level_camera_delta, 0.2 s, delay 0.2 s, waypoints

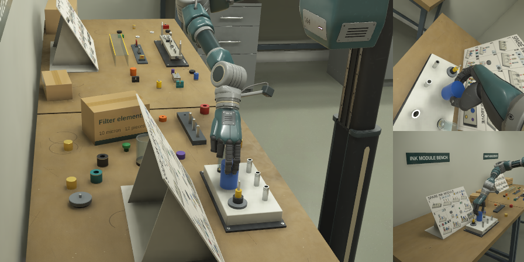R 118 701 1292, -1 100 0, -1 0 -100, 39, tips 16 20 124, 24 74 125, 7 75 126, -10 41 58, -21 39 52. Base. Camera 803, 2 43 90, 100 -5 0

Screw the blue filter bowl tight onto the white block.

R500501500500588500485t501515497i499493499m499492498r499501498l500500500 B500500500
